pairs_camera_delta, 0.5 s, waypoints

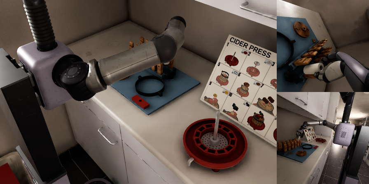R 128 -189 1379, 23 67 70, -60 -47 64, 22, tips 13 22 105, 20 58 105, 5 56 105, -8 34 50. Base. Camera 868, -7 -78 -63

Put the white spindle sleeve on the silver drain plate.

position x=+19 y=-4 z=-105 rotation rx=+1.1 ry=+11.7 rz=+9.4 grip=-16 thumb thumb_x=+1 thumb_y=+11 thumb_z=-3 index index_x=-1 index_y=-6 index_z=-2 middle middle_x=+0 middle_y=-6 middle_z=-2 ring ring_x=+0 ring_y=+1 ring_z=-2 | base forward=+0 left=+0 turn_left=+0.0
